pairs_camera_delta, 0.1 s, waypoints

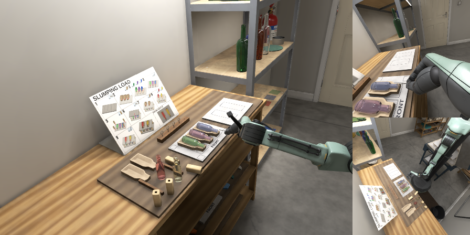R 235 60 1118, -47 32 82, 70 -43 57, 0, tips 19 48 148, 23 60 150, 8 53 79, -14 51 71. Base. Camera 697, -10 -86 -50

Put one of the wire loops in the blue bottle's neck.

position x=+2 y=+10 z=+5 rotation rx=+0.0 ry=+0.3 rz=+0.3 grip=+1 thumb thumb_x=+2 thumb_y=+4 thumb_z=-1 index index_x=+0 index_y=-3 index_z=-1 middle middle_x=+0 middle_y=+0 middle_z=+1 ring ring_x=+0 ring_y=-1 ring_z=+1 | base forward=+0 left=+0 turn_left=+0.0
